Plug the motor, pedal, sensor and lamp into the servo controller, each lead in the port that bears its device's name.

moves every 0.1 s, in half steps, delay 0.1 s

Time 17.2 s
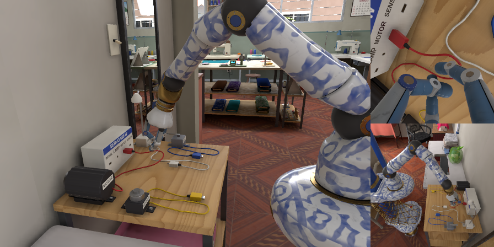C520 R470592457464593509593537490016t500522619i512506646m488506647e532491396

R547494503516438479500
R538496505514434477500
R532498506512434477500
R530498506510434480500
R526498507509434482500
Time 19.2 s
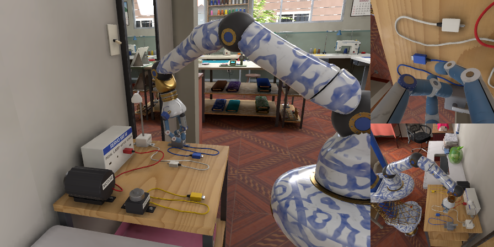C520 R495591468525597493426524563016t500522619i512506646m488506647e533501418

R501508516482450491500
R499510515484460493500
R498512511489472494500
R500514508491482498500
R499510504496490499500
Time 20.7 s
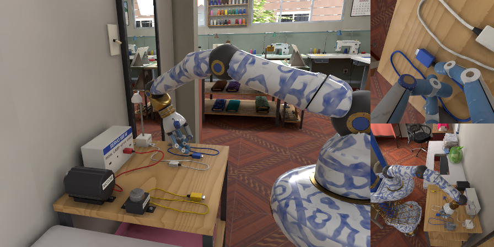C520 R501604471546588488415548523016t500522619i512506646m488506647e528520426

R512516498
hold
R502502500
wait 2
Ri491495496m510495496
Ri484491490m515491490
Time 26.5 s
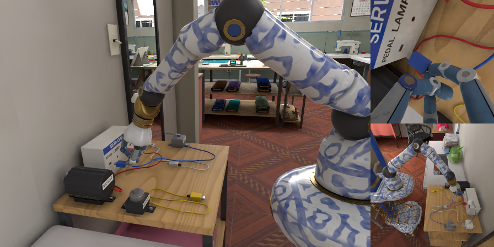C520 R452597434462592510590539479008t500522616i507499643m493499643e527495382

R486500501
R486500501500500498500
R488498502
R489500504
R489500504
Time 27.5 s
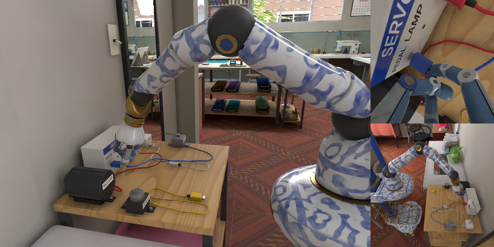C520 R447597435466593510591536478008t500522616i507501643m493501643e523500382

hold
R494498501
R490496500
R486496501
R482496503
R482496503
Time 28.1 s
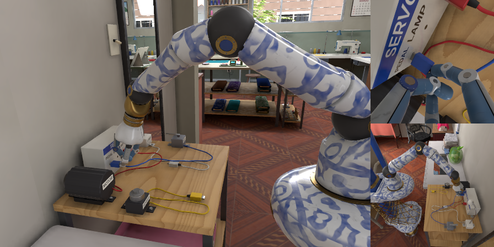C520 R446596435466593510591536477008t500522616i507503644m494503644e523501382

R480498504
R480500504
R482498503
R486498503t500500501
R488500502t500500502
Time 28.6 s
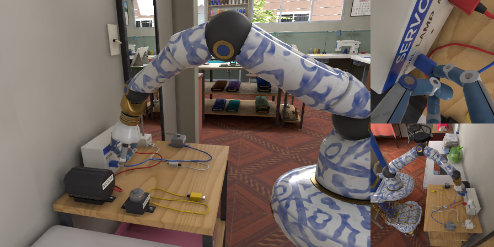C520 R444596436466594510591535477011t500522616i507507645m494507645e522503382

R494502501
R500504498t500499502
R506504497
R510504498
R510504498
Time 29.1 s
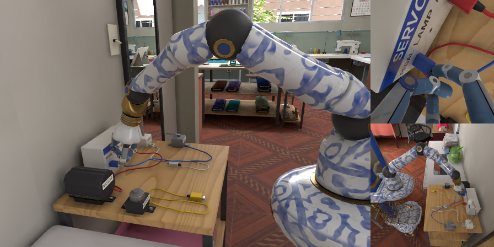C520 R445596436466593510591536477008t500521618i507504644m494504644e522502382

R508502498
R506500499
hold
hold
Rt500501499i504503501m495504502
Ri509505501m489506503
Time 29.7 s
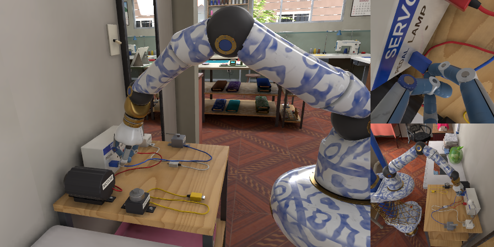C520 R446597435465593510590536478007t500521619i507499643m494499643e523501382

Rt500500501i508505500
Rt500500501i509506501m488507503
Rt500500498i502503502m498503501
Rt500500497i498503503m503502501
Rt500500497m506500500
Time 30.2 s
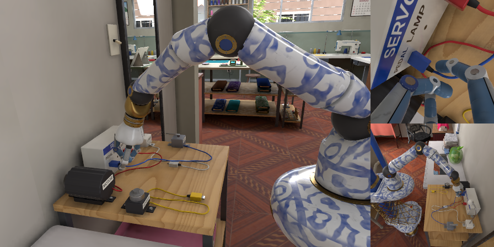C520 R447597435465593510590536478022t500522617i516505645m482506646e523500382

Rm505500500
hold
Ri499500500
Rt500500501
Rt500500502
R504498499t500500502
R523490493t500500502
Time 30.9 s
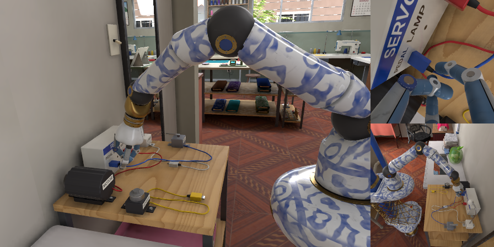C520 R447597435465593510590536478017t500522617i512506646m488507646e523500382

R547478489t500499502e527462482
R575474479504492497500
R594478470505480493500t500500501
R586484469509462486500t500500501
R566490473514444479500
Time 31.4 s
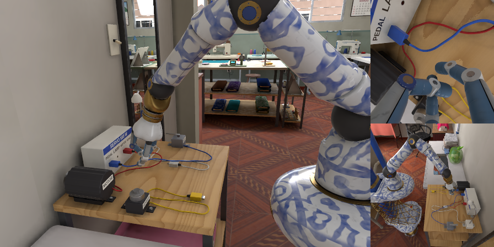C520 R464592430466594509593535488017t500521619i512506646m488507646e533488378

R550494476514434477500
R542496477514432477500
R535496481512432477500
R531498482508432478500
R527498482506432478500
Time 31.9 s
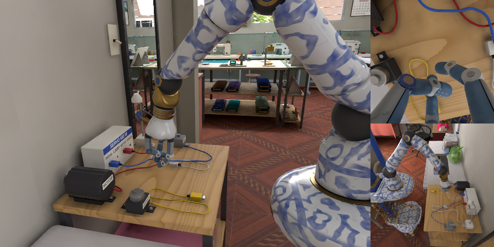C520 R477590423481598506586514549017t500521620i512506646m488507646e540482377

R525498483504432479500
R523498483502432479500
R521498484500432482500
R519498484497434482500
R518498486495434483500
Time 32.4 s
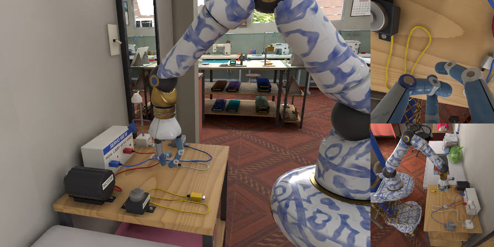C520 R484590418497600502539499592017t500521620i512506646m488507646e541481380

R518500486493432483500
R517500484491432483500
R513498485489432486500
R512500488487434486500
R512500488485434485500
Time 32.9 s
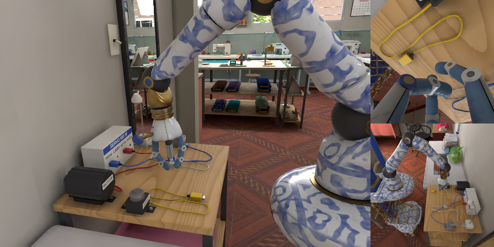C520 R489590414512599498476505597016t500521620i512506646m488507646e540481383

R510502488483434485500
R508502488481434487500
R508502488479434488500
R508504486477438488500
R504506489477442488500
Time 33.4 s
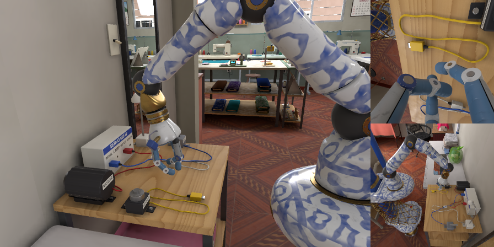C520 R492590411528596494425525562017t500521620i512506646m488507646e537484388

R502508491478450490500
R500510492480460492500
R501512494487472494500
R501514496491482498500
R500508500496490499500
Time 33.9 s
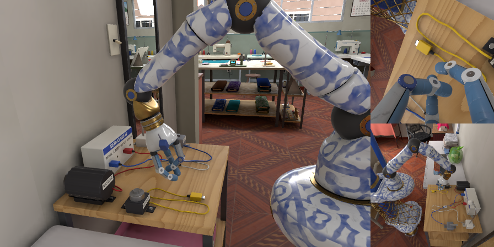C520 R492593408538592491411539524017t500521620i512506646m488507646e533489392

R500502500
hold
hold
R508514498499500496500
R517528495498500492500
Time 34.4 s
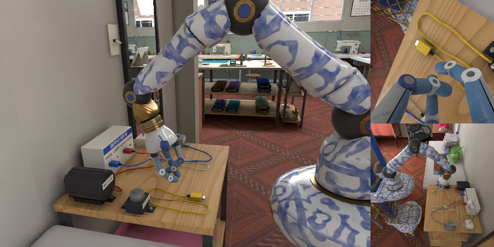C520 R493594408538592491410539521016t500521620i512506646m488507646e532490392

R519534494497502486500
R517536495497502482500
R515538495497500486500
R515536495498500492500
R514526497
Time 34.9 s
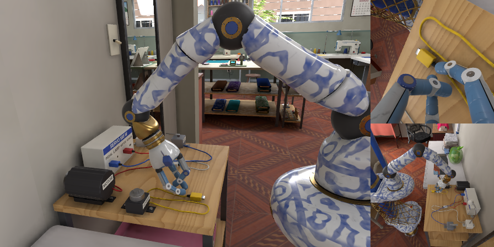C520 R498604406549586489416551520017t500521620i512506646m488507646e526498393

R510516500
R506506499
hold
R500500500
hold
Ri490495497m508496498
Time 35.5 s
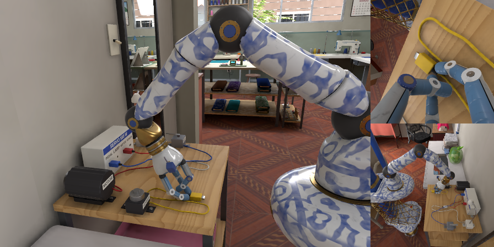C520 R499607406550586488417551520017t500521620i512506646m488507646e525499394

Ri484491490m516491490
hold
Ri484492489m516492489
Ri483495489m518496489
Rm519499488
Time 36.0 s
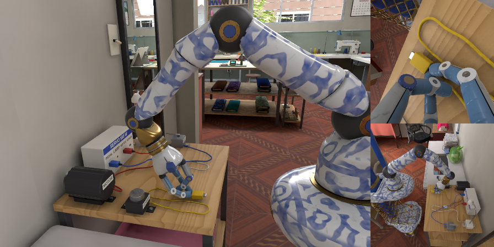C520 R499607406550586488416551520008t500521620i507499643m493499643e525499394

Rt500501496m520501488
hold
hold
hold
hold
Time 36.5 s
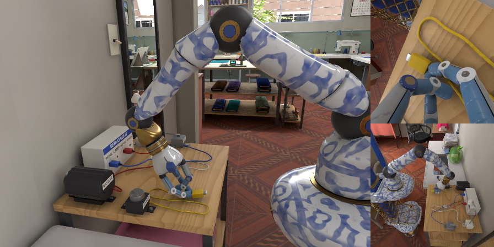C520 R499607406550586488416551520008t500522616i508498643m494500642e525499394

R502476502502504500500
R500454502509512502500
R495452505522530506500
R485462509530548508500
R480474510534558510500
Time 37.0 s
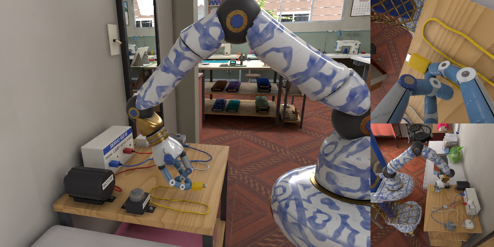C520 R499600407546588490418547534008t500522616i508498643m494500642e529494392

R478482510533560512500
R478488510531560512500
R478490510531562512500e506488468
R476494511529562513500
R475496509525562515500
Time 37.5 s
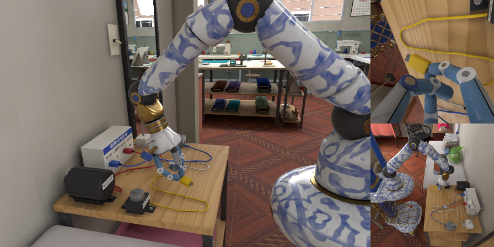C520 R493595410532595495450522584008t500522616i508498643m494500642e532489385

R478496510524564518500
R480496510522564518500
R478496510520564517500
R478498510518566517500
R478500512516566519500
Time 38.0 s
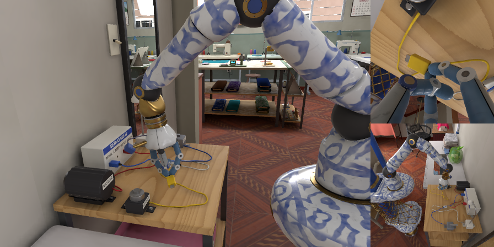C520 R486594413516599500507499600008t500522616i508498643m494500642e534487379

R478500512514566520500
R480498512510566520500
R480498512509566523500
R480500514507566523500
R478500514504564522500
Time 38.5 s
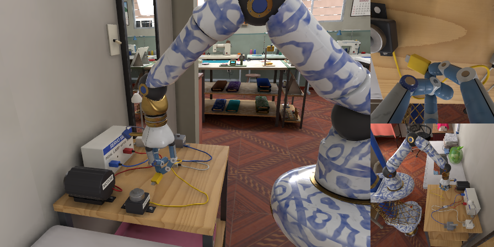C520 R479594416499600506566496575008t500522616i508498643m495500642e535486373

R478500514502564522500
R480500514501566524500
R481500516497566527500
R481500520495564527500
R480500522493564526500
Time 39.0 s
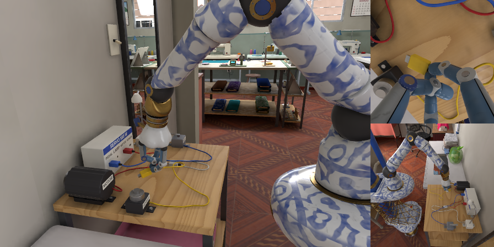C520 R473594421483598512597514522008t500522616i508498643m495500642e535487370

R477502529491562526500
R472502554492548522500
R471502581495534515500
R481502601496518509500
R495500613
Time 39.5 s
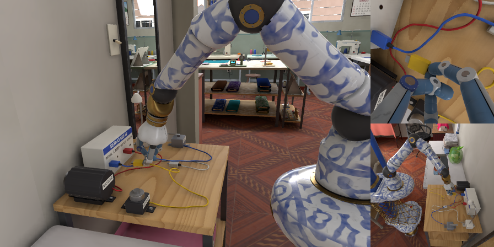C520 R466595434470594517590534472008t500522616i508498643m495500642e531490374

R503500618500500502500
R499502612
R492504593
R484506572
R476506545
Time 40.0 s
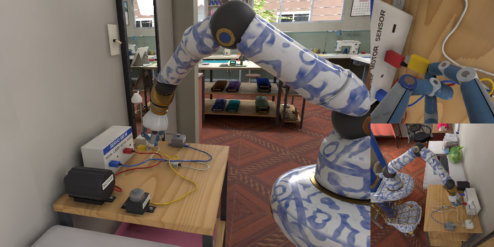C520 R465595463470594517589535469008t500522616i508498643m495500642e526498394

R476506523
R483504509
hold
hold
hold
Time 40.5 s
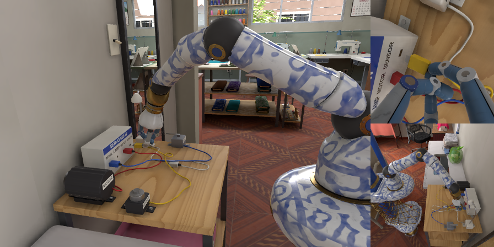C520 R461597470469594518589535469008t500522616i508498643m495500642e523504399

hold
R494498501498506498500
R486500503497510494500
R484502503
R486500503
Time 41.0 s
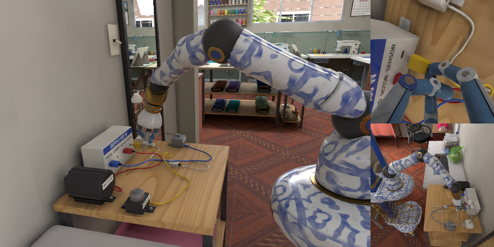C520 R459597471472594518588533466008t500522616i508498643m495500642e522506399

R489498504
R487498505
R490500502
hold
hold
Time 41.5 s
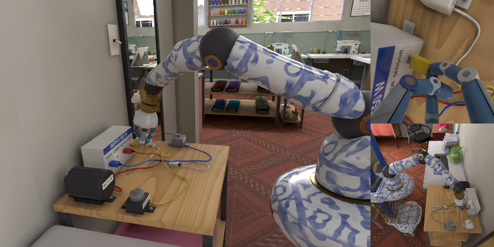C520 R456597471472594518588532465008t500522616i508500644m495502643e521509400

R494500499
R490498500
R486496501
R482498501
R482498501
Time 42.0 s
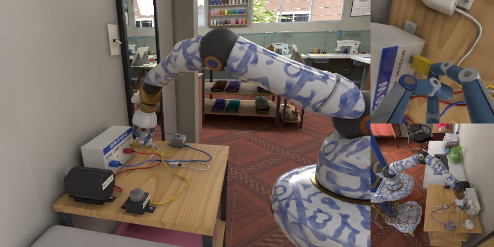C520 R455596471473595518588532465009t500522616i509502644m496505643e520510400

R480498502500500502500
R480498502
R482500500t500500499i481489487m517490487
R482500500
R487502498m516490487
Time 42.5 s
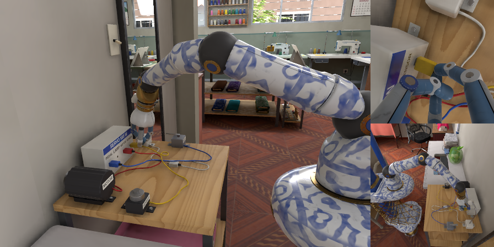C520 R453595472473595518588532464012t500522616i510506645m497509643e520512401

R493502497
R500502498t500500501
R506502497
R509504496
R507502497
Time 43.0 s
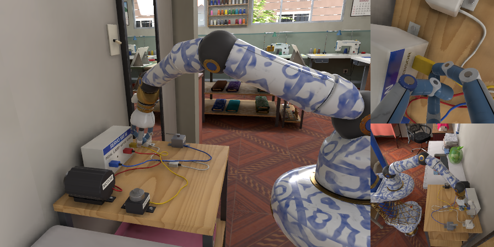C520 R454596472472594518588532464009t500522616i509502644m496505643e520511400

R508500498
hold
hold
hold
Ri510506501m489507503
Ri508505500
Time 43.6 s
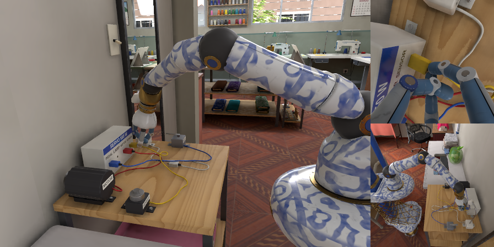C520 R455597471472594518588533465008t500522616i509497643m495501642e520510400

Ri508505499
Rt500499501i505505502m493504503
Rt500499502i499504503m500501502
Ri496503503m502499502
Rt500500502i496502502m503499501
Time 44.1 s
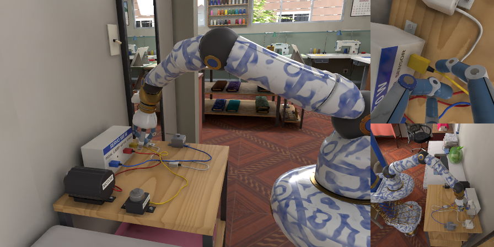C520 R456596471472594518588533465021t500521617i516505645m485508646e521510400

Rt500500502i497501501m503499500
hold
Rm501500500
hold
hold
R522490496
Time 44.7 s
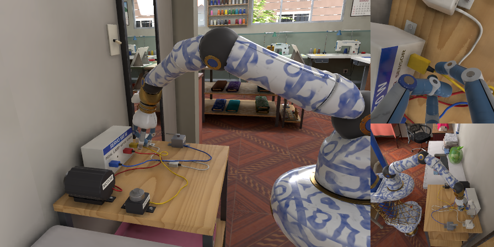C520 R456596471472594518588533465017t500521620i512506646m488507646e521510400

R545478489e516460477
R574472482
R595476473500500502500
R606482467499496504500
R608486461499494506500
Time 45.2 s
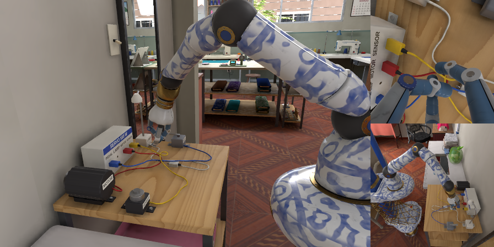C520 R473591466470594518587535465017t500521619i512506646m488507646e527496394

R606490457500490512500
R597496455499486516500
R579502454500486518500
R557510456500486518500
R531518472501490514500
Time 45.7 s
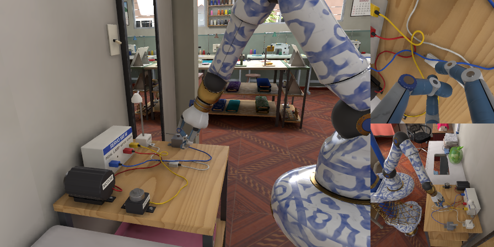C520 R498590454455588515584548475017t500521619i512506646m488507646e551475398

R511524486500494508500
R503516493
hold
hold
hold
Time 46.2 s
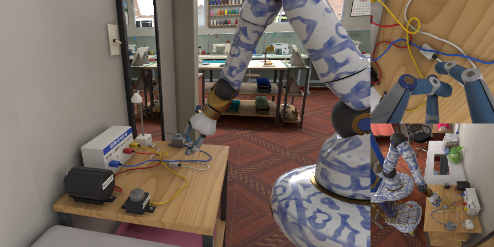C520 R500594451450585513582552478017t500521620i512506646m488507646e555474402

R500514500
R502530498500500502500
R500538498501500504500
R498542500501500506500
R490538502
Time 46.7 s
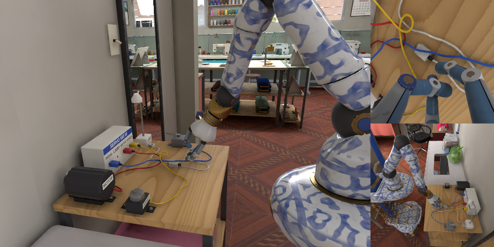C520 R500600451448584513582554478017t500521620i512506646m488507646e551477404

R480530504
R475518507500500502500
R475508507
R479502506
R486502503
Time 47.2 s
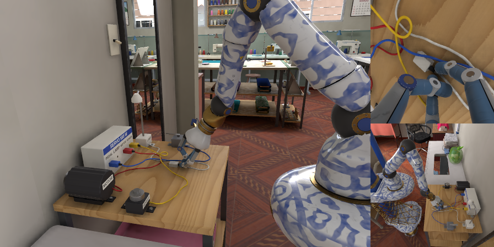C520 R494606452447583514581555479017t500521619i512506646m488507646e544483407

R492500502
hold
hold
hold
Ri484491490m516491490
hold
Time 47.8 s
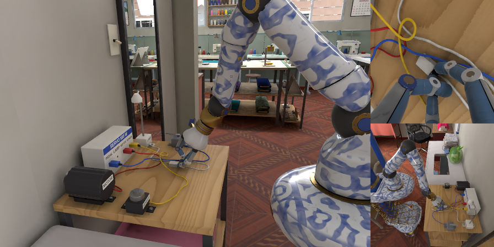C520 R493606453446583514581555479017t500521619i512506646m488507646e543484407

Ri486492490m514492490
Ri485495489m514494489
Ri488498492m512496492
Ri489499494m511498494
Rt500500499i490500495m510499494
hold
Rm510499494
Rt500500497
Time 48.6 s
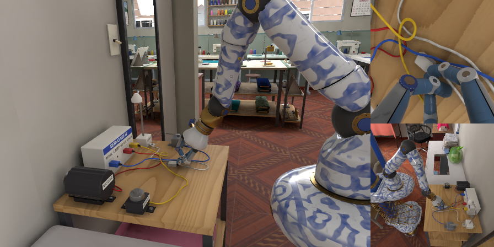C520 R493606453446583514581555479006t500521616i505498640m494499641e543484407

hold
Rt500500497
Ri506509506m494508506
hold
Rt500500501i506508505
Ri504504503
Rt500500502i502501501
Rt500500502
Rt500500502
Rt500500503
hold
Rt500500501
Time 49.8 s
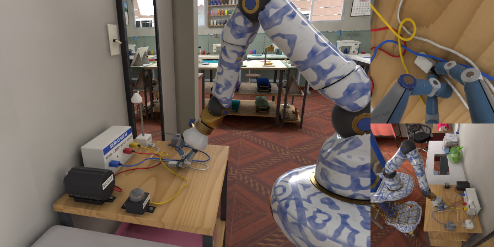C520 R493606452446583514581555479016t500521620i512507647m489506647e543484407

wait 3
R498502502500496500500
R494502503500494500500
R494500503500496500500
hold
R500500500
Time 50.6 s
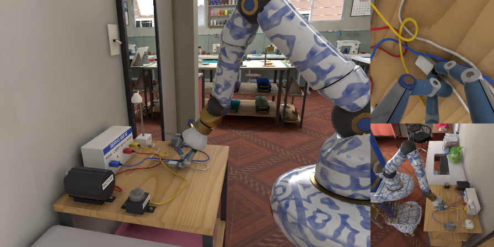C520 R492607453446583512581555481016t500522620i512507647m489506647e543484408

hold
Ri492495497m509495496
Ri484491490m515492490
Rm514492491
Ri484492489m516492489
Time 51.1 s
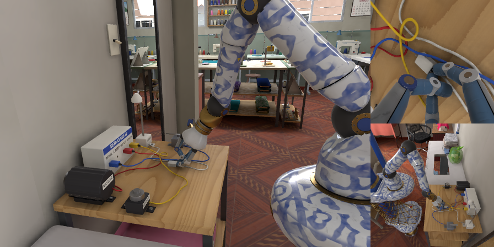C520 R492607453446583512581555481009t500522620i508503645m493503644e543485408

Ri483496489m517495489
hold
Rt500500497i483499490m517498489
Rt500500496
Rm517498490
